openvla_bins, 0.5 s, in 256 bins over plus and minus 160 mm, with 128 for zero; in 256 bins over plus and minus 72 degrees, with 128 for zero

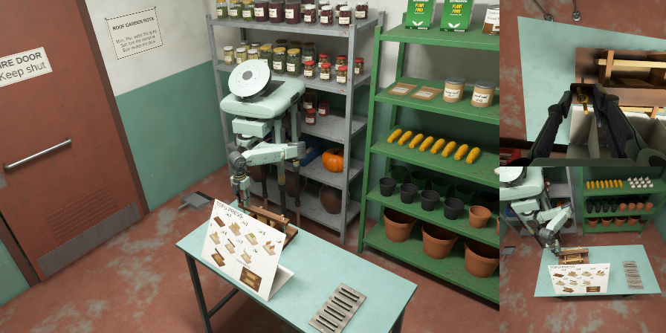R -35 177 1888, 10 84 53, 82 23 -53, 36. Base. Camera 2105, -10 -84 -53

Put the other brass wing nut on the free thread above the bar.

104 96 106 125 117 120 76 128 128 128
